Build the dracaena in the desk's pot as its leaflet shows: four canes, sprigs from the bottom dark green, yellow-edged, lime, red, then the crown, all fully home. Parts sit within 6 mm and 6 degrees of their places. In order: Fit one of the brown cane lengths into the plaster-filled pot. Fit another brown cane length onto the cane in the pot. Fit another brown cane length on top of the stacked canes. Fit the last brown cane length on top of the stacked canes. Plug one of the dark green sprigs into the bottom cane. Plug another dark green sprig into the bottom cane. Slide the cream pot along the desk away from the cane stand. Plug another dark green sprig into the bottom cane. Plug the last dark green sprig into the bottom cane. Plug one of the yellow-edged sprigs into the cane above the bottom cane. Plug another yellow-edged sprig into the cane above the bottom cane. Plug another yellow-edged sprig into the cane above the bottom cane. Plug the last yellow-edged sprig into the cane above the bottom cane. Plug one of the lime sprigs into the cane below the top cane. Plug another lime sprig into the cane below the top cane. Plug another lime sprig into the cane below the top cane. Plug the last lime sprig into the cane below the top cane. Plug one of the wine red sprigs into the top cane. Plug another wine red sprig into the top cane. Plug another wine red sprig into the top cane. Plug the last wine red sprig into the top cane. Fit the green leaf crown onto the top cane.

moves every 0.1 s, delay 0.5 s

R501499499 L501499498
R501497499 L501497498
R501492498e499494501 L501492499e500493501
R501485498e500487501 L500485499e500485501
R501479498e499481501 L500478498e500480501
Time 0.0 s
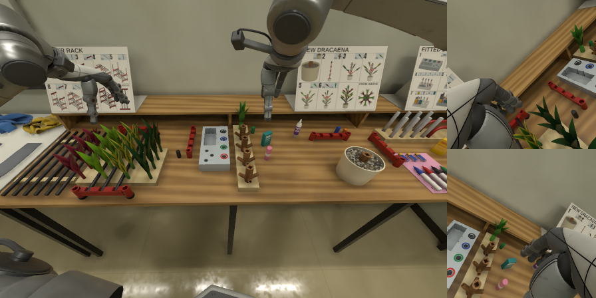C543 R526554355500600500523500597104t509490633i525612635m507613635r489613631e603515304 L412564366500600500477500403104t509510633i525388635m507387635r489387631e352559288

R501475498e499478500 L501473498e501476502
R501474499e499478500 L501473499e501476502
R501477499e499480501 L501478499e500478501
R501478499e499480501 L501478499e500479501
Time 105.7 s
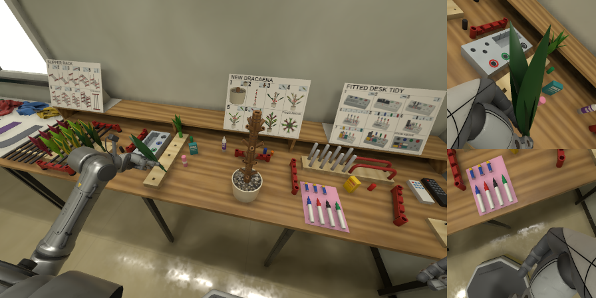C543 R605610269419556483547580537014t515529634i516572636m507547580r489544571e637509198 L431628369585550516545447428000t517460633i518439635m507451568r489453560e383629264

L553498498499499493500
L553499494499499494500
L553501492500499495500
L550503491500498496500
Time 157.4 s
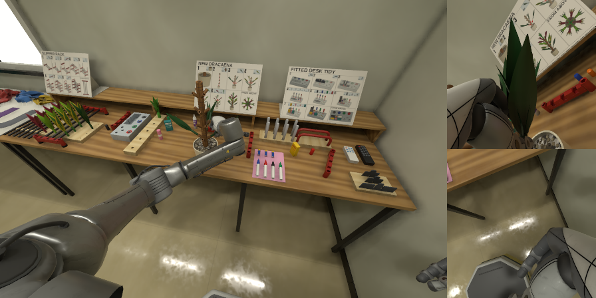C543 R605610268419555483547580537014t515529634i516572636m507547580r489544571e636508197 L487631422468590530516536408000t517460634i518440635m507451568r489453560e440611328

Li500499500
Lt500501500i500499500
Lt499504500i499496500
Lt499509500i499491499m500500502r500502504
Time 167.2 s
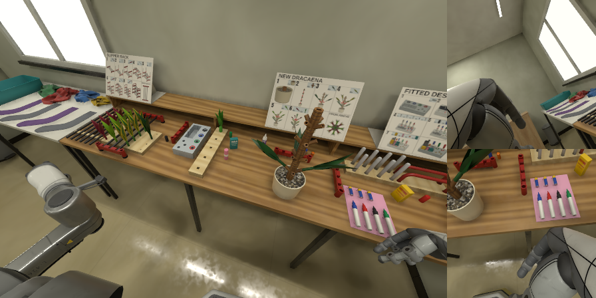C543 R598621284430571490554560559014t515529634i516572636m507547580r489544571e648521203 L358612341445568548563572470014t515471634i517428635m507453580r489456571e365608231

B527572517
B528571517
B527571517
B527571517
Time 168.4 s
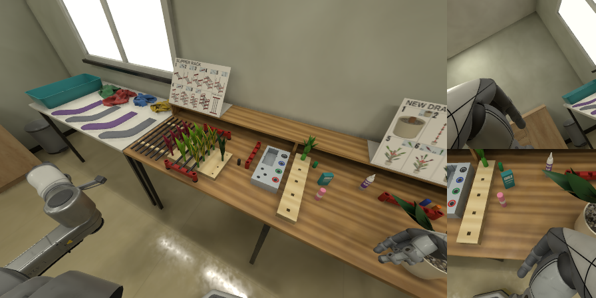C543 R598621284431571490554560559014t515529634i516572636m507547580r489544571e648521203 L358612341445568548563572470014t515471634i517428635m507453580r489456571e365608230

B522556513
B521553512
B519550512
B518548512
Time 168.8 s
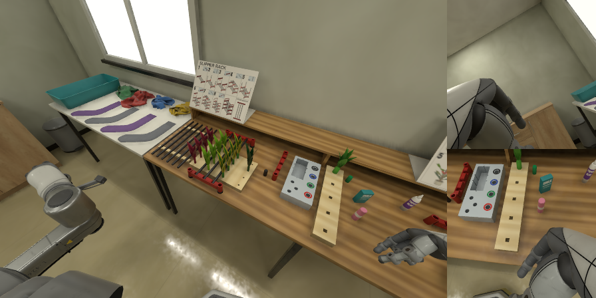C543 R598621284431571490554560559014t515529634i516572636m507547580r489544571e648521204 L358612341445568548563572470014t515471634i517428635m507453580r489456571e365608230

B517545511
B516541509
B515538509
B514534508
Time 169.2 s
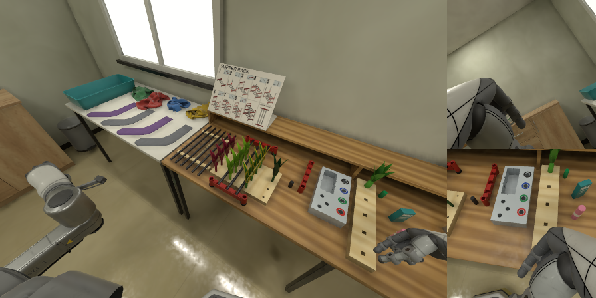C543 R598621284431571490554560559014t515529634i516572636m507547580r489544571e648521204 L359612341445568548563572470014t515471634i517428635m507453580r489456571e364608231

B512530507
B511527506
B509523506
B508519505
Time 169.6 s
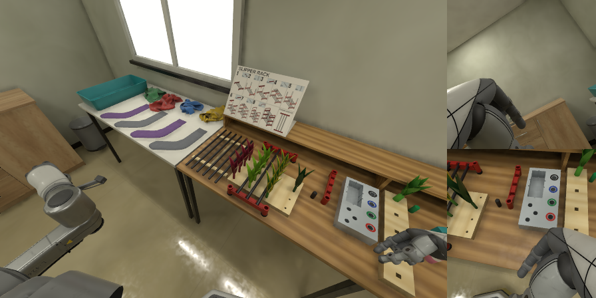C543 R598621284431571490554560559014t515529634i516572636m507547580r489544571e647521205 L359612341445568548563572470014t515471634i517428635m507453580r489456571e364608231

B506515504
B504511502
B502507502
hold
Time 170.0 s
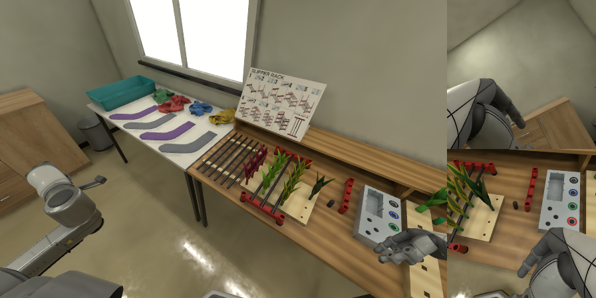C543 R598621284431571491554560559014t515529634i516572636m507547580r489544571e646521205 L358612341445568548563572470014t515471634i517428635m507453580r489456571e363608231

hold
hold
hold
hold
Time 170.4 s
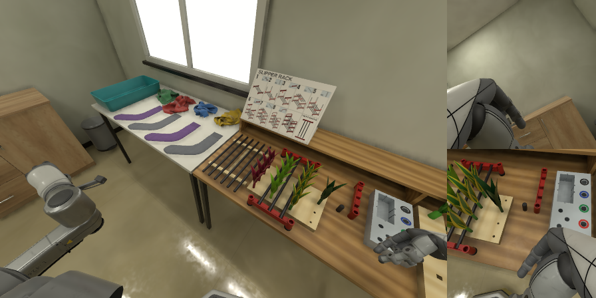C543 R598621284431571490554560559014t515529634i516572636m507547580r489544571e646521206 L359612341445568548563572470014t515471634i517428635m507453580r489456571e362608231

hold
hold
hold
R501501503501499499500
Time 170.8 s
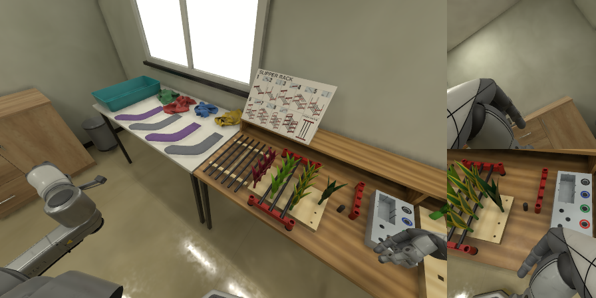C543 R598621284431571491554560559014t515529634i516572636m507547580r489544571e645521207 L358612341445568548563572470014t515471634i517428635m507453580r489456571e362608232

R503503508503499499500
R506506515505498498500
R508509520506497497500
R510512527508496495500
R513514533510496494500
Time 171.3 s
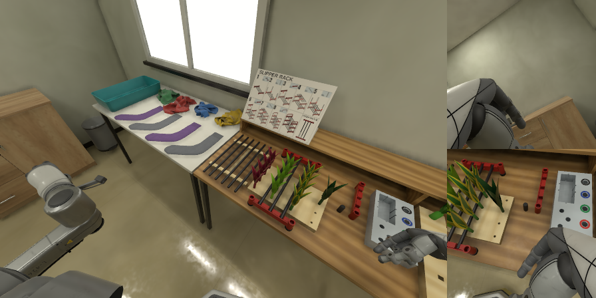C543 R598621284431571491554560559014t515529634i516572636m507547580r489544571e645521207 L358612341445568548563572470014t515471634i517428635m507453580r489456571e362608232

R515517538512495493500
R516519542514494492500
R516519544514494492500
R515518545514495492500
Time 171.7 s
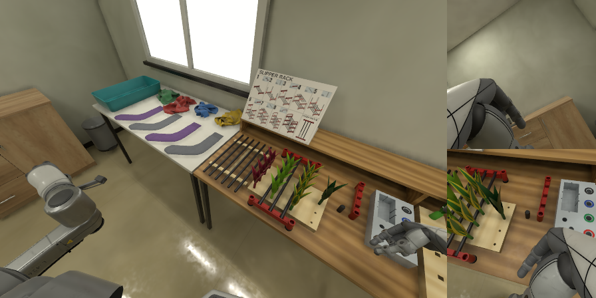C543 R601624291433574493553555564014t515529634i516572636m507547580r489544571e647526210 L358612341445568548563572470014t515471634i517428635m507453580r489456571e362608232

R513518546514495491500
R510519545513494491500
R505520541512494492500e499530526
R499520536511495493500e497528526
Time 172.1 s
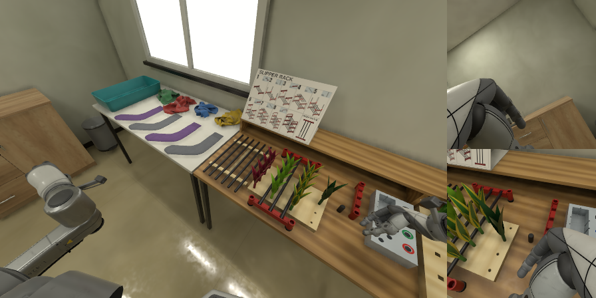C543 R607632307441580500552538576014t515529634i516572636m507547580r489544571e651538217 L358612341445568548563572470014t515471634i517428635m507453580r489456571e362608232

R494518528509496495500
R490516521507496496500
R491512514505497497500
R493508508
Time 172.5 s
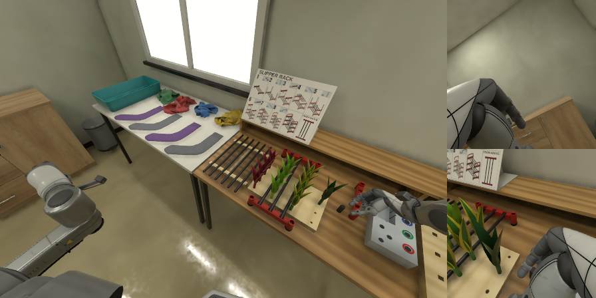C543 R613641327450586511548517586014t515529634i516572636m507547580r489544571e652553228 L358612341445568548563572470014t515471634i517428635m507453580r489456571e362608232

hold
R499501500501500500500
hold
hold
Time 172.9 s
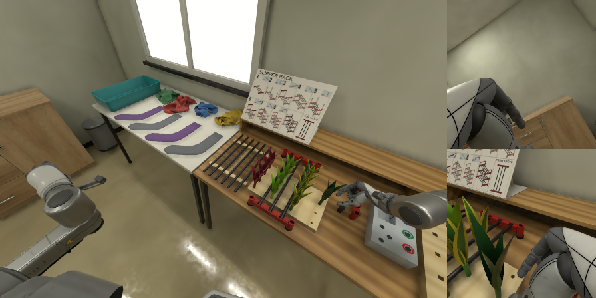C543 R611649340455587518542503591014t515529634i516572636m507547580r489544571e650563237 L358612341445568548563572470014t515471634i517428635m507453580r489456571e362607232

R497503500t500501500i500498500
R494508501t500500501i500499500
R493512501t500505499i500495499m500500499r500500499
R493513502t500501500i500498500m500501500r500499500
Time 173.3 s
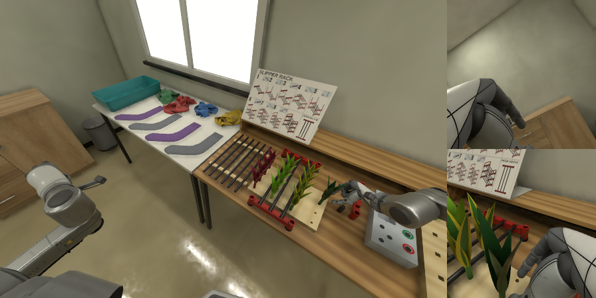C543 R610651343456587520541500591014t515529634i516572636m507547580r489544571e650567239 L358612341445568548563572470014t515471634i517428635m507453580r489456571e362608232

R492513502t500501500i500499500m500500501
R492513502t500504499i500496499m500500499r500500499
R493512502t500500501i500499500m500499500r500501500
R495509502t500501500i500498500
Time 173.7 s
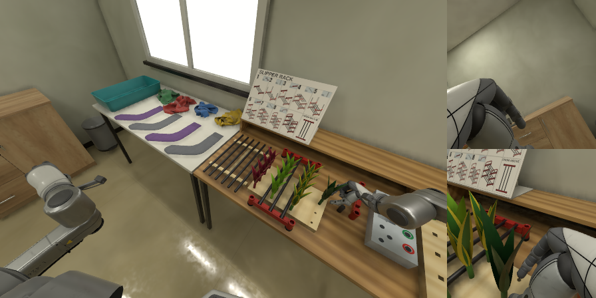C543 R609653343456587520540500591013t515530634i517571636m507547580r489544571e649569239 L358612341445568548563572470014t515471634i517428635m507453580r489456571e362608232

R497505500t500504499i500495499m500500499r500500499
Rt500500499i500501500m500501500r500500501
Rt500499500
Rm500500501r500500501
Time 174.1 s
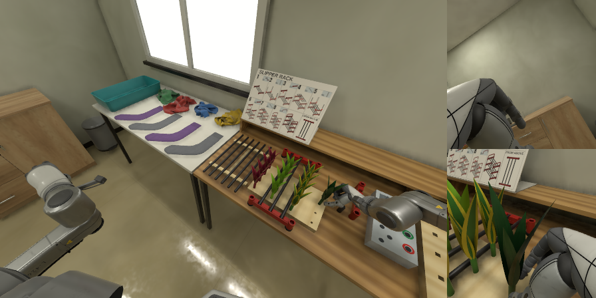C543 R605659344455587520540500591009t516532634i517568635m507547580r489543571e648575241 L358612341445568548563572470014t515471634i517428635m507453580r489456571e362608232

hold
Ri499500500
Rt501504500i500496500
hold
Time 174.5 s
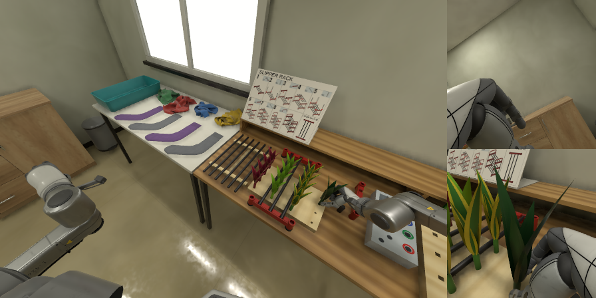C543 R604662345456587520541500591004t516535633i517565635m507547579r489544570e647578242 L358612341445568548563572470014t515471634i517428635m507453580r489456571e362608232

Ri501496500
Rt500503500i500496500
Ri500496500
Rt500503500i500498500
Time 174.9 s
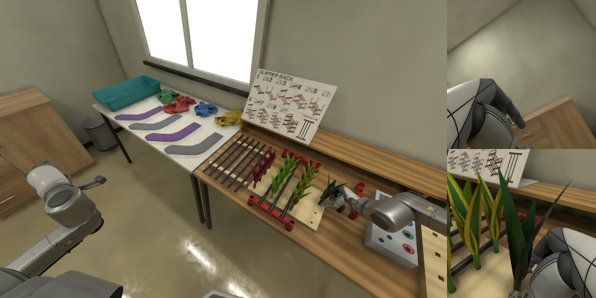C543 R604662345456587520541500591009t516533634i517568635m507547580r489544571e647578242 L358612341445568548563572470014t515471634i517428635m507453580r489456571e362608232

Rt500502499i501497499
Rt500506498i501493497m500500498r500500498
Rt501510497i502489496m500500496r500500497
R499499500t501510497r500500497
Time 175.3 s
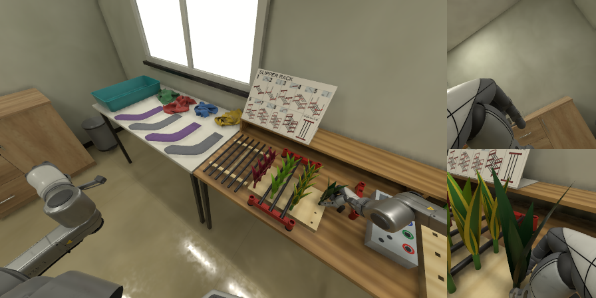C543 R604662345456587520541500591002t516537634i517564635m507547580r489544571e647578242 L358612341445568548563572470014t515471634i517428635m507453580r489456571e362608232

R499494500t501510497m500500497r500500497
R499489499t501510497m500500497r500500497
R500486499t501510497m500500497r500500497
R499485499t501510497m500500497r500500497
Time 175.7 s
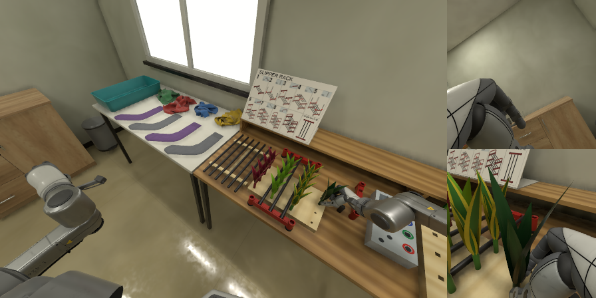C543 R604662345456587520541500591001t516537634i517562635m507547580r489544571e647578242 L358612341445568548563572470014t515471634i517428635m507453580r489456571e362608232

R500484499501499500500t501510497m500500497r500501497
R500483498503499499500
R502478496505499499500t501509497m500500497r500501497
R505472493506498500500
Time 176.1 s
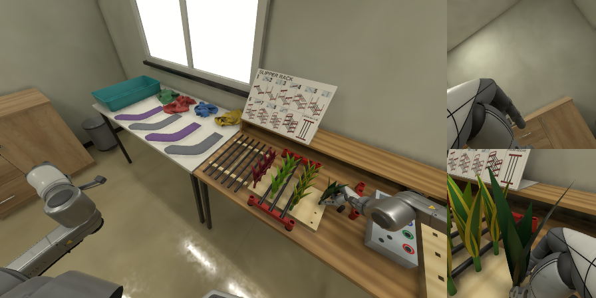C543 R604660345456587520541500591000t517538634i518561635m507547575r489544567e647577241 L358612341445568548563572470014t515471634i517428635m507453580r489456571e362608232

R510465488508498500500t501509497m500501497r500501498
R514461484510497500500
R517459479510496500500
R519459475510496500500
